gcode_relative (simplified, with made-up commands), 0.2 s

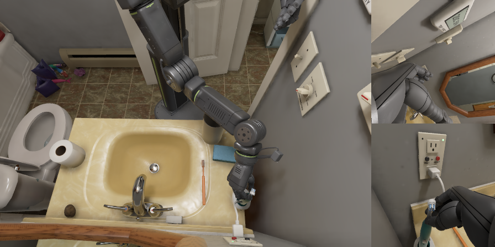R 654 -303 987, 58 2 -81, 4 -100 0, 2, tips 13 32 105, 21 46 106, 6 46 105, -8 34 52, -18 34 47. L 403 -72 1366, -16 -98 10, -91 18 37, 81, tips 13 10 103, 18 -89 104, 3 -89 105, -11 -90 102, -24 -88 86. Camera 587 -459 1641, -34 24 -91, 67 74 -5

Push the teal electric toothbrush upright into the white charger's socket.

T1 G91 G1 X6.1 Y1.6 Z-4.1 A0.0 B0.0 C0.0 S0.3
T2 G91 G1 X-0.3 Y-0.1 Z0.1
